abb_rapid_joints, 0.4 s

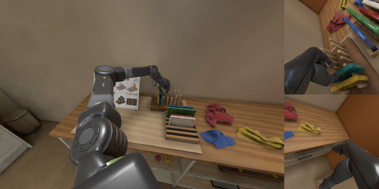R joints 111 49 -92 108 -106 79 -119, 503 -189 312, 0 0 -100, 100 0 0, 96, tips 15 -12 123, 21 106 124, 4 106 125, -13 107 122, -28 104 102. L joints 111 77 -119 76 115 -44 -51, 510 538 171, 15 18 -97, -82 57 -2, 10, tips 15 -29 124, 15 -65 126, 6 -43 74, -10 -40 66, -21 -40 59. Torso joints 326. Base. Head 60 36. Camera 46 78 612, 40 70 -59, 86 -51 -2
T_ROB_R: MoveAbsJ [110.5,48.8,-92.2,108.4,-105.9,79.2,-118.7], vmax, fine, tool0;
T_ROB_R: g_MoveTo 96.0;
T_ROB_R: Set_thumb [14.9,-12.0,123.1];
T_ROB_R: Set_index [21.1,105.6,124.2];
T_ROB_R: Set_middle [3.9,106.3,125.3];
T_ROB_R: Set_ring [-12.5,106.7,121.6];
T_ROB_R: Set_little [-28.1,104.4,102.2];
T_ROB_L: MoveAbsJ [110.9,77.1,-119.4,76.2,115.3,-44.2,-50.8], vmax, fine, tool0;
T_ROB_L: g_MoveTo 9.6;
T_ROB_L: Set_thumb [15.0,-29.4,124.5];
T_ROB_L: Set_index [14.9,-64.6,125.9];
T_ROB_L: Set_middle [5.9,-43.3,74.1];
T_ROB_L: Set_ring [-10.2,-40.4,65.6];
T_ROB_L: Set_little [-21.2,-39.5,59.4];
Set_torso [325.5];
Set_base [0.0,0.0,0.0];
Set_head [59.6,35.8];

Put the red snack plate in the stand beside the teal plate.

T_ROB_L: MoveAbsJ [117.7,78.8,-123.5,93.8,81.4,-43.3,-2.0], vmax, fine, tool0;
T_ROB_L: g_MoveTo 9.7;
T_ROB_L: Set_thumb [14.7,-28.9,124.4];
T_ROB_L: Set_index [14.7,-64.3,125.8];
T_ROB_L: Set_middle [5.8,-43.5,74.3];
T_ROB_L: Set_ring [-10.3,-40.2,65.3];
T_ROB_L: Set_little [-20.9,-39.6,59.5];
